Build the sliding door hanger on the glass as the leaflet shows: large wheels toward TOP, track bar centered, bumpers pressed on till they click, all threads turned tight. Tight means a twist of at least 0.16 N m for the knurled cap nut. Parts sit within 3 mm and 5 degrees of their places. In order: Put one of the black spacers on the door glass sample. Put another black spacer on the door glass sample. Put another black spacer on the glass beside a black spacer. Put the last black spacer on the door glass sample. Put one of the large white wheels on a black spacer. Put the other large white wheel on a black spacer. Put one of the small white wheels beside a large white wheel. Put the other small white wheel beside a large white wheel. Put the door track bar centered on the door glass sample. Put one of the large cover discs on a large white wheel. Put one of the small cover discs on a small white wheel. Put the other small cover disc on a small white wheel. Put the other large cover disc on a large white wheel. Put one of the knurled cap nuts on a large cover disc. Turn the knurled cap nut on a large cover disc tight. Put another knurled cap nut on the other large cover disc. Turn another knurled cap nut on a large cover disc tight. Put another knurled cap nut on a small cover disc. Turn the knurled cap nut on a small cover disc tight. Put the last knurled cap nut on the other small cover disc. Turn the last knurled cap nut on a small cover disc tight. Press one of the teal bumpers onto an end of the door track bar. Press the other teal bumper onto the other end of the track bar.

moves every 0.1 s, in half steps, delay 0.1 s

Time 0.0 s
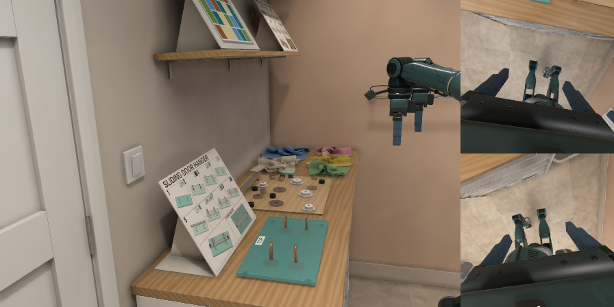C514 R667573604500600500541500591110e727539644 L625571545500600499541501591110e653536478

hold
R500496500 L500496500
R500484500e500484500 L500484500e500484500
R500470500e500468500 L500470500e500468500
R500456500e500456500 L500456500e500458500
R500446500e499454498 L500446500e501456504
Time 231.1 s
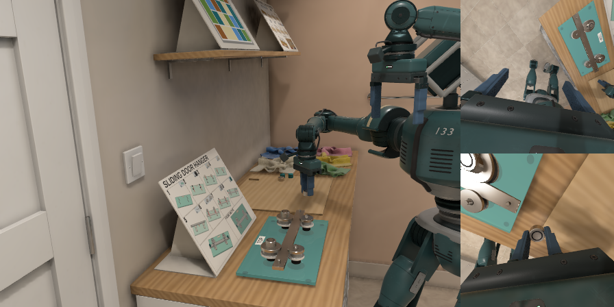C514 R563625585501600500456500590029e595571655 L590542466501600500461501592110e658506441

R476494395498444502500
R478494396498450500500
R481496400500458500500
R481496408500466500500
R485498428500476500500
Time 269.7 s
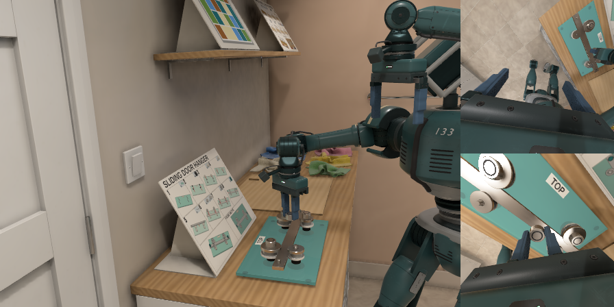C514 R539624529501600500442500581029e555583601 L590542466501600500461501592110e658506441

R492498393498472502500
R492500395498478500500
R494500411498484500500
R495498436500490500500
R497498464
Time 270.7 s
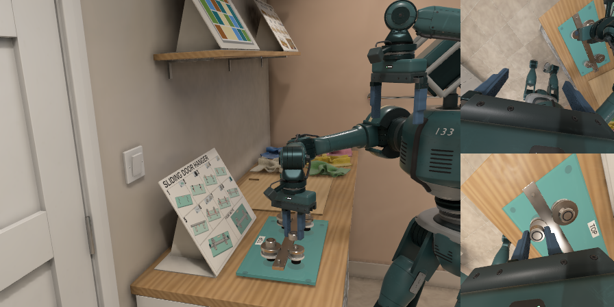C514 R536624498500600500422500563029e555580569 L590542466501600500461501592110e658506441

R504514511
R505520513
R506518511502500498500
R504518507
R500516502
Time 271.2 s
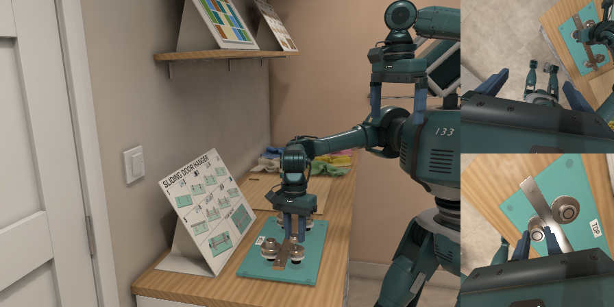C514 R538628500500600501422500563029e555582572 L590542466501600500461501592110e658506441

R500516500
R500514500
R500508500
hold
hold
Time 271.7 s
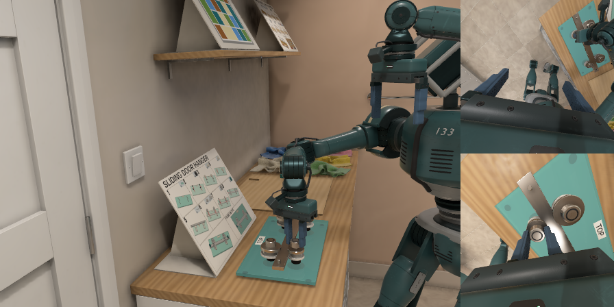C514 R538630500501600501422500563029e555583572 L591542466501600500461501592110e658506441

R498502500500512500500
R498502500500528500500
R498502502500562500500
R498502502500594500500
R498502502502610500500
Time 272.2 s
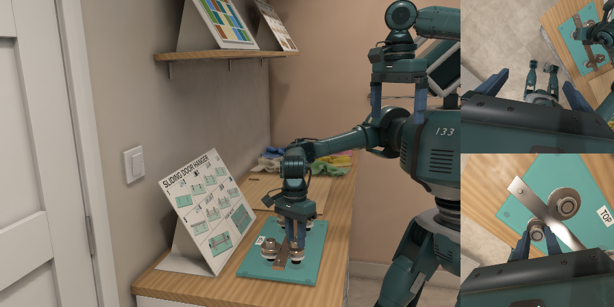C514 R538630500500600500445500583029e555584572 L591542466501600500461501592110e658506441

R498502502502612498500
R498502502502612498500
R498502502502614500500
R498502502502616500500e506520499
R498502502502614498500
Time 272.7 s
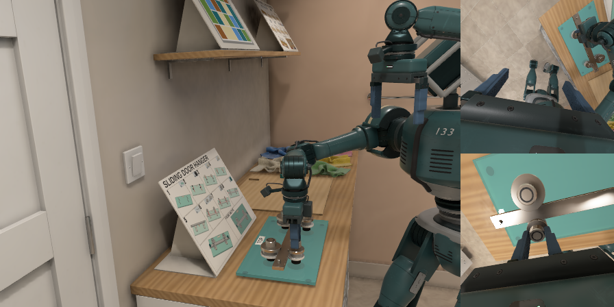C514 R538631500500600500551500586029e556587571 L591542466501600500461501592110e658506441

R498502502502614498500
R498502502502614498500
R499502504502612498500
R499502504504614497500
R499502504504614497500e500498498
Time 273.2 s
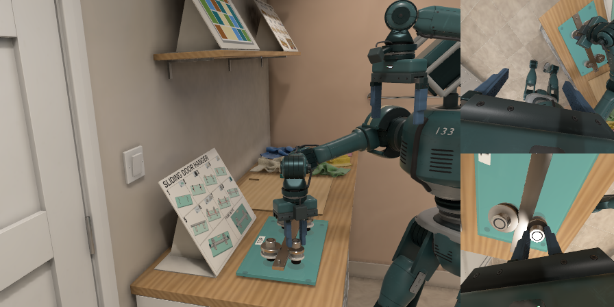C514 R538631500500600499599500513029e557590571 L591542466501600500461501592110e658506441

R499502504502614498500
R499500504502612498500
R499500504501612496500e500500500
R501500504501612496500
R501500504501614496500e500500500
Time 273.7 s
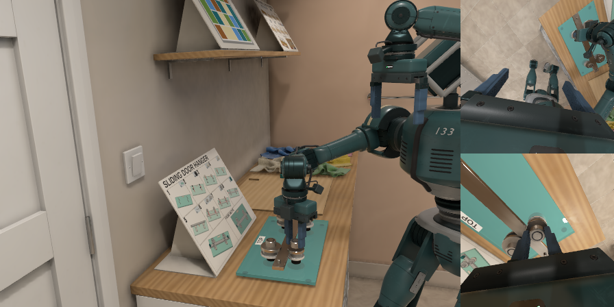C514 R537631500500600500563500423029e557590571 L590542466501600500461501592110e658506441

R500500502502614498500
R500500502502614498500e498496502
R500500502502614498500
R500500502502612498500
R500500502502612498500e502504500
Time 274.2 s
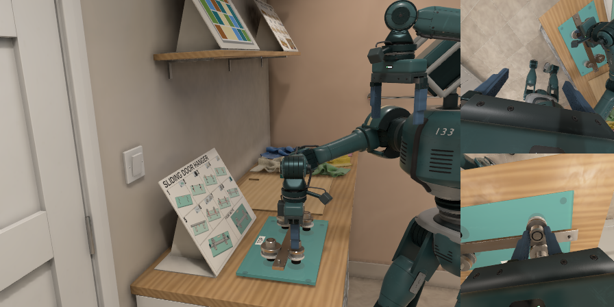C514 R538631500500600500458500409029e557591570 L590542466501600500461501592110e658506441

R500500502502612498500e498492500
R500500502502612498500
R500500502502604498510
R500500502502554498509
R500498500500496498500
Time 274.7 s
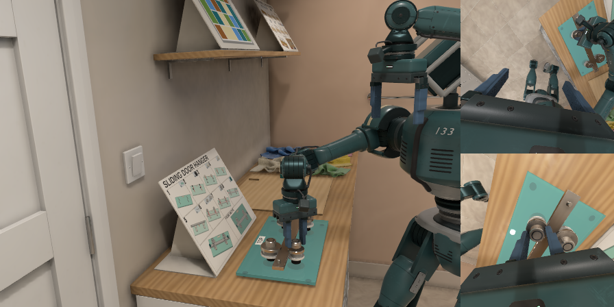C514 R537631500500600500404500472038e557591571 L590542466501600500461501592110e658506441

R502498500500440500500
R500500500500404502500
R500500500500388502500
R500500500498386500500
R500500500498386500500
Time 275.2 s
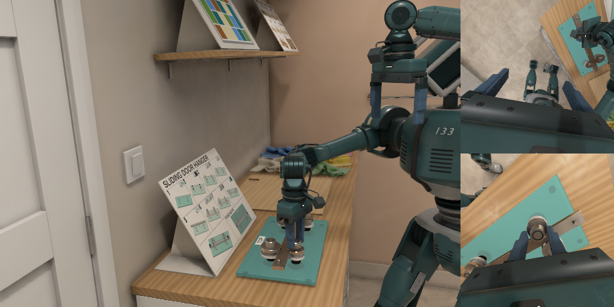C514 R538631500500600501443501418038e557589571 L590542466501600500461501592110e658506441

R500500500498384500500
R500500500500384502500
R500500500500384502500
R500498500498384502500
R500500500498384500500
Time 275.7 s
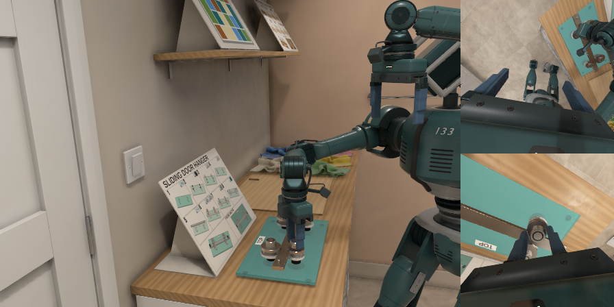C514 R538631500500600501543501410038e556585572 L590542466501600500461501592110e658506441

R500500500498384500500
R500500500500384500500
R500500500500384502500
R500500500498386502500
R500500500498384500500
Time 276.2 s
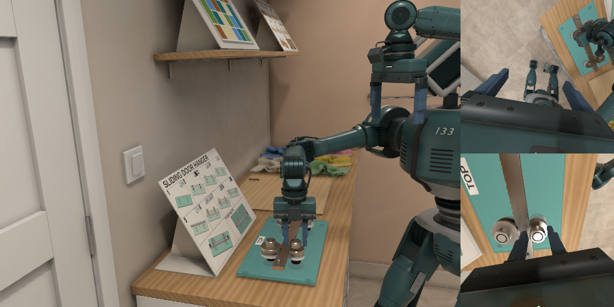C514 R538631500500600501600500492038e555582572 L590542466501600500461501592110e658506441

R500500500498386500500
R500500500498386500500
R500500500500384502500
R500500500500386502500
R502500500498384500500
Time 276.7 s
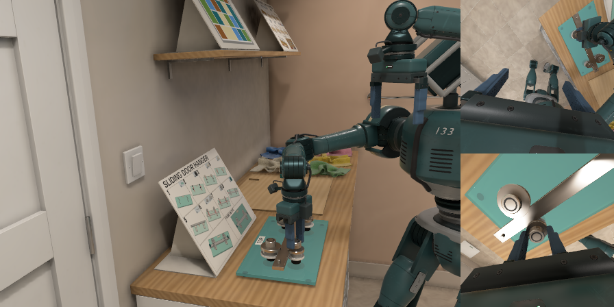C514 R538631500500600501549500587038e555580573 L590542466501600500461501592110e658506441

R500500500498384500500
R500500500500384502500
R500500500500386502500
R500500500500394500482
R500500500500444500500
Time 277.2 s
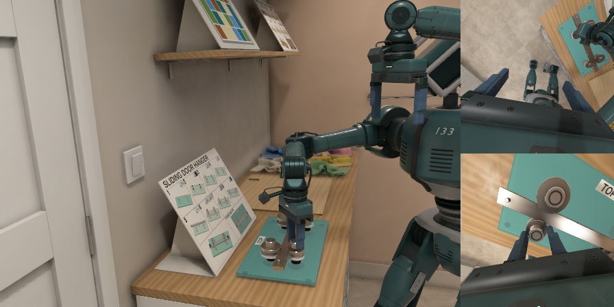C514 R538631500500600501459500591037e555578573 L590542466501600500461501592110e658506441

R500500500500504500500
R498500502500560500500
R498500502500596500500
R498500502502614498500
R498500502502618498500
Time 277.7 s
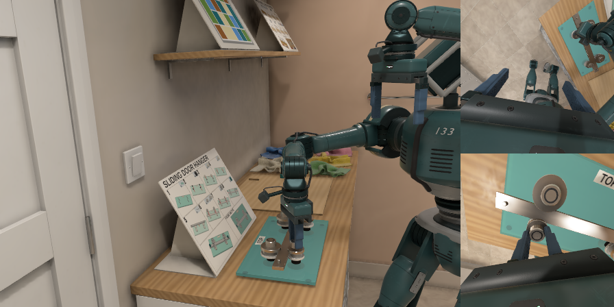C514 R538631500500600500490500599029e555579573 L591542466501600500461501592110e658506441

R498500502502618498500e502514500
R498500502502618500500
R499498504502618500500
R499498504502618498500
R499498504504618497500
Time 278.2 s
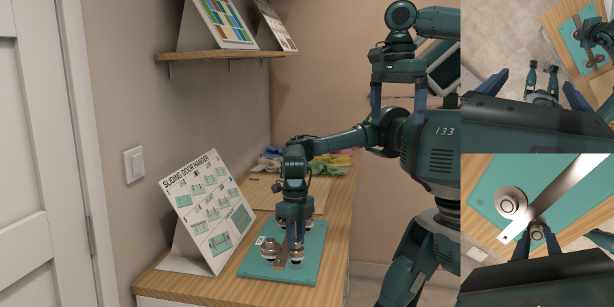C514 R538631500500600499587500550029e555581573 L590542466501600500461501592110e658506441

R499498504504616497500
R499498504504616497500
R501498506502618498500
R501498506502618498500
R501498506502616498500
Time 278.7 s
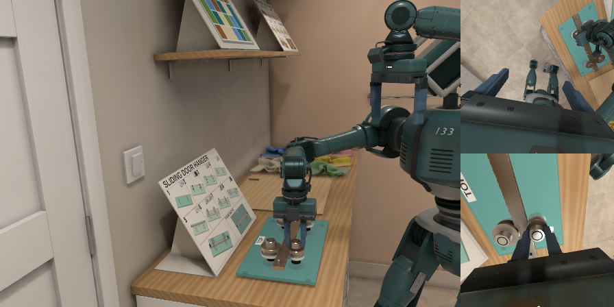C514 R537631500499600499587500451029e555583572 L590542466501600500461501592110e658506441

R501498506501618496500
R501498504501618496500
R503498504501618496500
R503498504502616498500e504516497
R503498504502616498500
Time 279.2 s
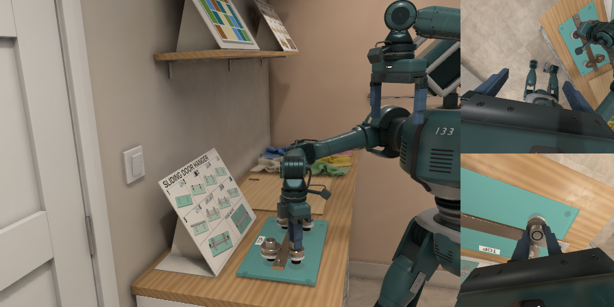C514 R537631500499600500511500401029e556585572 L590542466501600500461501592110e658506441

R503498504501618496500
R503498504501618496500
R502498502502616498500
R500498502502616498500
R500498502502610498500
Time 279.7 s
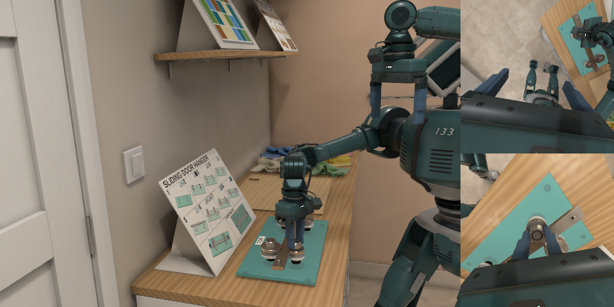C514 R537631500500600500414499449029e557589571 L590542466501600500461501592110e658506441

R500498502502570498500
R500498502502526498500
hold
hold
R500498502500486500510
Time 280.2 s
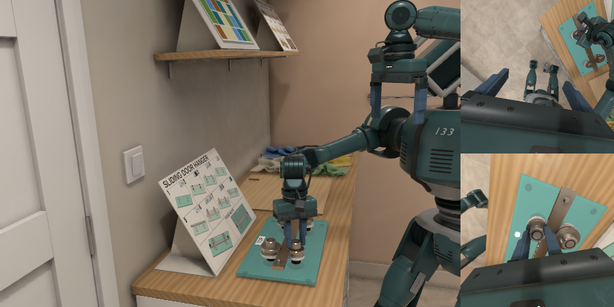C514 R538631500500600500402500478029e557590571 L590542466501600500461501592110e658506441

R500500502500468500509
R500500500500434500500
R500502500500404500500
R500500500500388500500
R500500500500386500500
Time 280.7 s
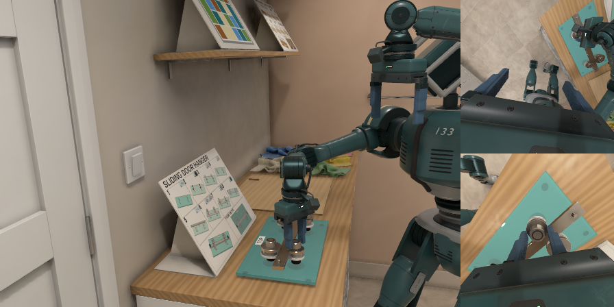C514 R538631500500600500428500431039e557589572 L590542466501600500461501592110e658506441

R500500500498384502500
R500500500498384502500
R500500500498386502500
R502500500500384500500
R502500500500384500500
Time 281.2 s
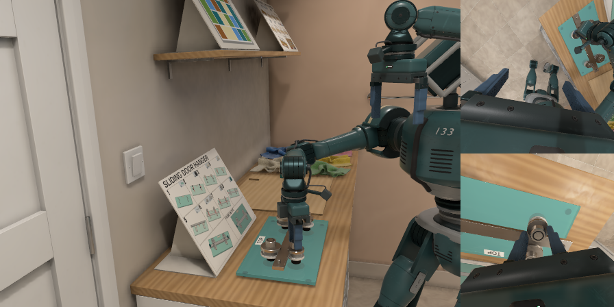C514 R538631500500600500533500406038e556585572 L590542466501600500461501592110e658506441

R500498498498386502500
R500500500498384502500
R500500500498384500500
R500500500498384500500
R500500500498384500500
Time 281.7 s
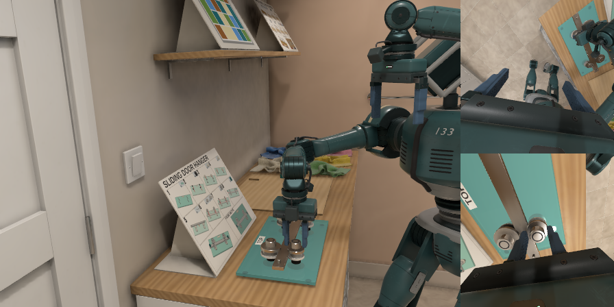C514 R538631500500600500596500472038e555583572 L590542466501600500461501592110e658506441

R500500500500386502500
R500500500500386502500
R500500500498384500500
R500500500498384500500
R500500500498386502500
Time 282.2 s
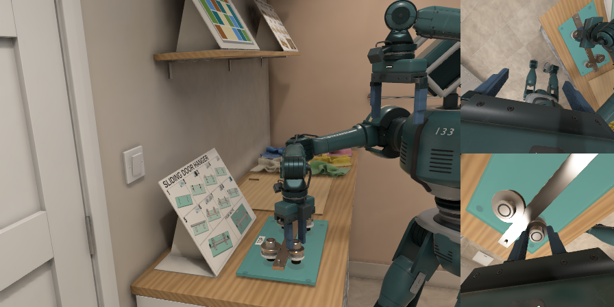C514 R538631500501600500573500568038e555580573 L590542466501600500461501592110e658506441

R500500500500386502500
R500500500500386500500
R500500500500384500500
R500500500498384500500
R500500500498394500482
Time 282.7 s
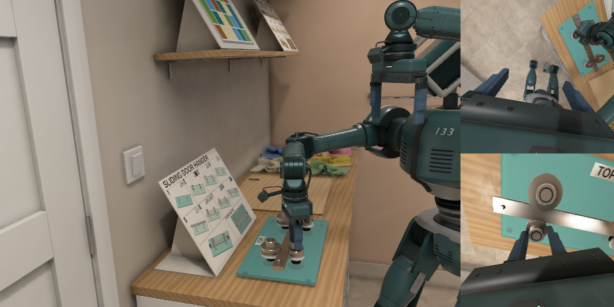C514 R538631500501600500468500595038e555578573 L590542466501600500461501592110e658506441

hold
R500500500500504500500
R498500502500560500500
R498500502502596500500
R498500502502612500500
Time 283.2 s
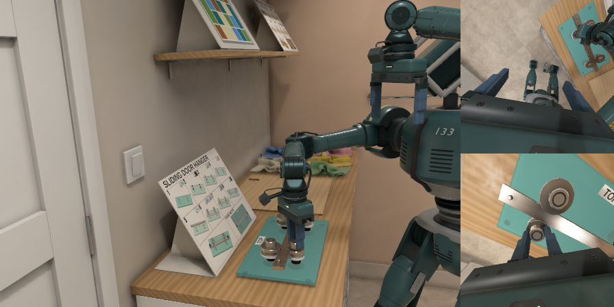C514 R538631500500600500470500595029e554578573 L590542466501600500461501592110e658506441

R498500502502618500500e502512500
R498498502502618500500
R498498502502616498500
R499498504502618498500
R499498504502618498500
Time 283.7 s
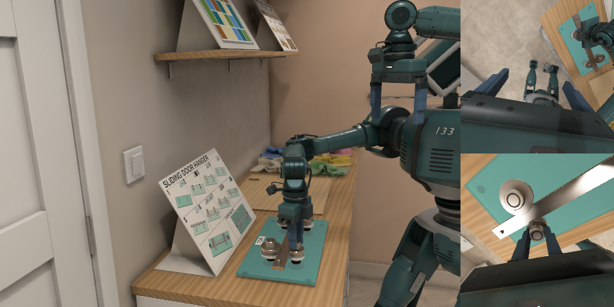C514 R538631500500600499574500567029e555581573 L590542466501600500461501592110e658506441

R499498504504618497500
R499498504504616497500
R499498506504616497500
R499498506504616497500
R501498506504618497500
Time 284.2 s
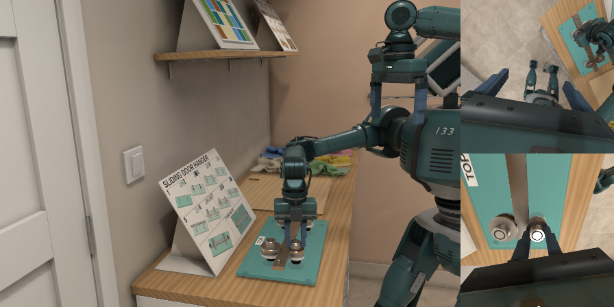C514 R537631500500600500595500470029e555583572 L590542466501600500461501592110e658506441

R501498506502618498500
R501498506502618498500
R501498506501618496500e503518495
R503498504501616496500
R503498504501616496500
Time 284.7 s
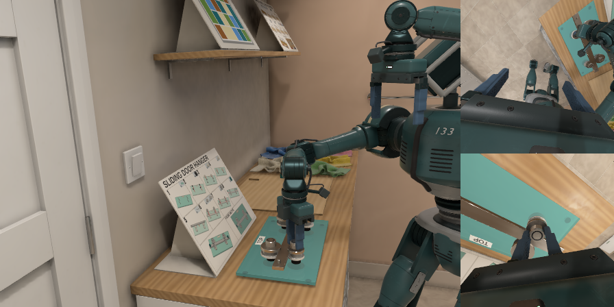C514 R537631500499600500532500405029e556585572 L590542466501600500461501592110e658506441

R503498504502616498500
R503498504502616498500
R503498504502618498500
R502496502502616498500
R502496502502616498500
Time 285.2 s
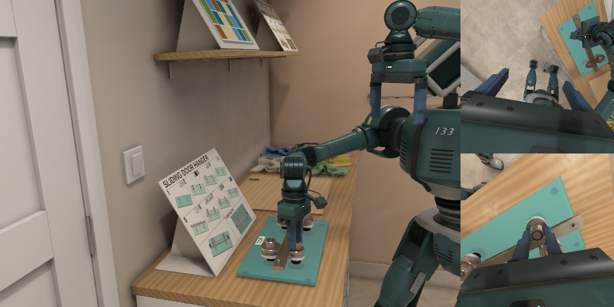C514 R537631500500600500434500425029e556588571 L590542466501600500461501592110e658506441

R500496502502608498510
R500498502500556498509
R500498502500496498500
R502502500500440500500
R500502498500404500500
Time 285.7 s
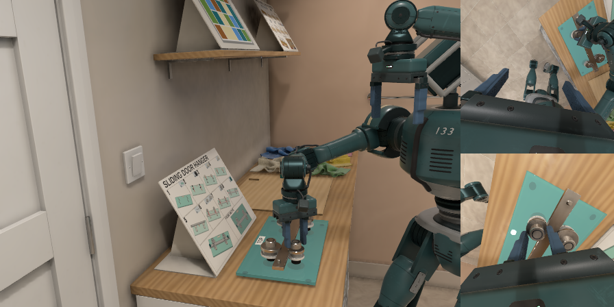C514 R538631500500600500411500455038e557589571 L590542466501600500461501592110e658506441

R500502500500388500500
R500500502498386500500
R500500500498384502500
R500500500498384502500
R500500500500386502500
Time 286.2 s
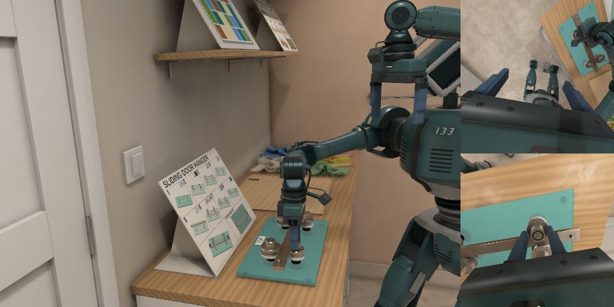C514 R538631500500600500482500402038e556587572 L590542466501600500461501592110e658506441

R500500500500386502500
R502500500498386500500
R500500500498384500500
R500500500498384500500
R500500500498384502500
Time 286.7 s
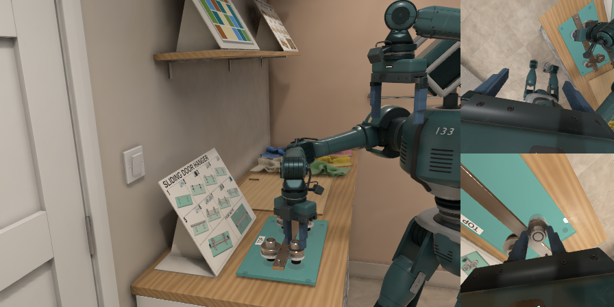C514 R538631500500600500576500435038e555584572 L590542466501600500461501592110e658506441

R500500500498384502500
R500500500500384500500
R500498500500386500500
R500500500498386502500
R500500500498384502500
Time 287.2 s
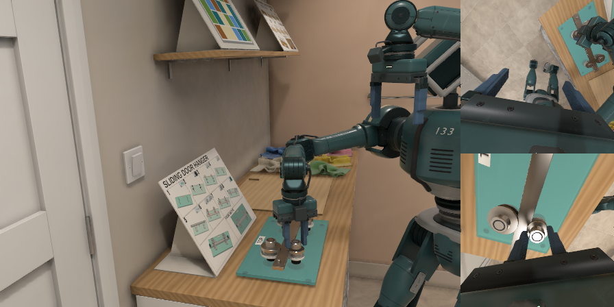C514 R538631500500600500590500543038e555581573 L590542466501600500461501592110e658506441

R500500500500386500500
R500500500500384500500
R500500500498384500500
R500500500498384500500
R500500500498386502500
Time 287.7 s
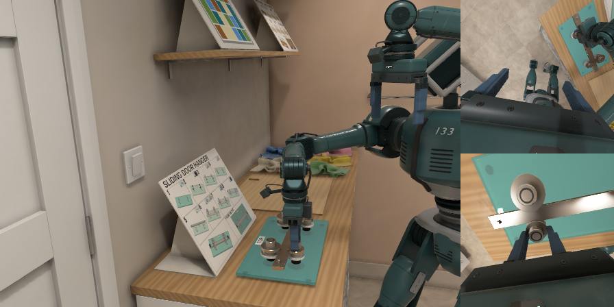C514 R538631500501600500509500600038e555579573 L590542466501600500461501592110e658506441

R500500500498384502500
R500500500500392502500
R500500500500432500500
R500500500500474500500
hold
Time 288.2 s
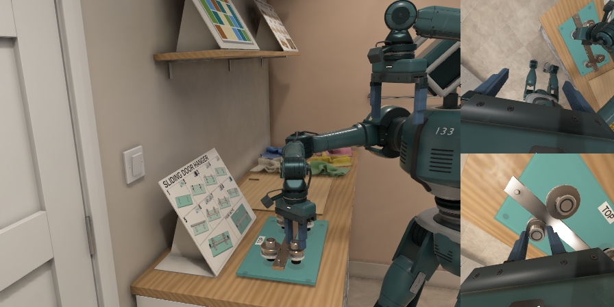C514 R538631500500600500441500581038e554578573 L590542466501600500461501592110e658506441

hold
R500500500500514500482
R500500500500532500500
R500500500502566500500
R498500500502596500500
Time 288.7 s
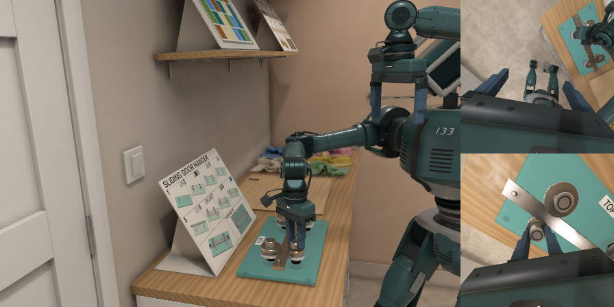C514 R538631500500600500454500589030e554578573 L591542466501600500461501592110e658506441

R498500502502612498500
R498500502500616498500e500512502
R498500502502616500500
R498498502502616500500
R499498504502616498500
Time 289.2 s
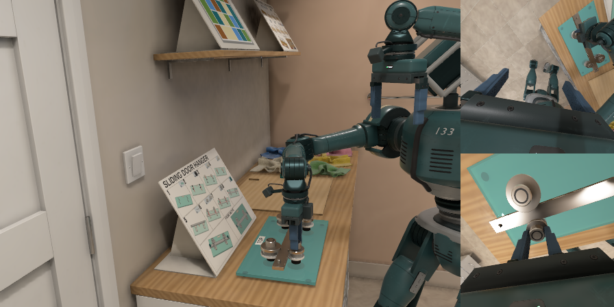C514 R538631500500600500559500581029e555580573 L590542466501600500461501592110e658506441

R499498504502616498500
R499498504504616497500
R499498506504616497500
R499498506504614497500
R499498506502614498500
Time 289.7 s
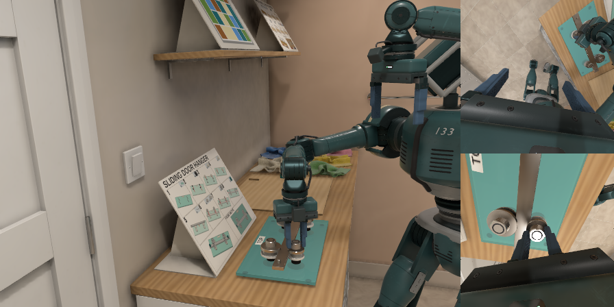C514 R537631500500600500599500489029e555582572 L590542466501600500461501592110e658506441

R501498506502616498500e502514500
R501498506502616498500
R501498506503614495500
R503498505501614496500
R503498505501616496500
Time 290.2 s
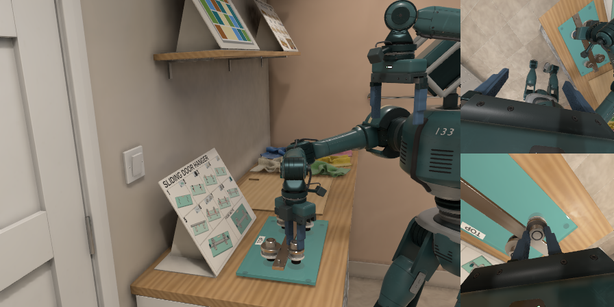C514 R537632500500600500551500414029e555584572 L590542466501600500461501592110e658506441

R503498504502616498500
R503498504502616498500
R503498504502616498500
R503498504501614496500
R502498502501616496500
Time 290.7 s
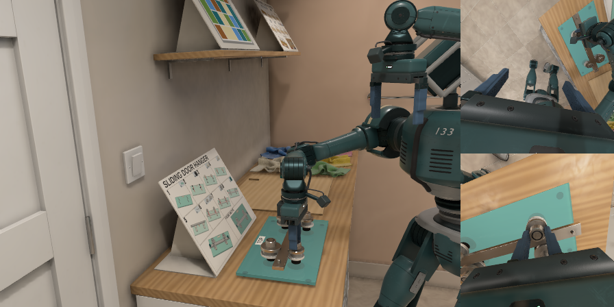C514 R537632500500600500451500413029e556587572 L590542466501600500461501592110e658506441

R502498502502616498500
R502498502502606498510e505516495
R502498502502556498509
R500500500500496500500
R500502500500440500500
